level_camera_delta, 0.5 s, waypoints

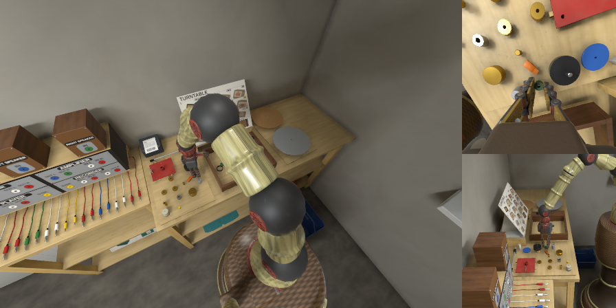R -200 853 493, 0 100 0, -19 0 98, 19. Base. Camera 899, 0 80 59, 100 0 0

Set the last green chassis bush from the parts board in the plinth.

R563437541500500500481
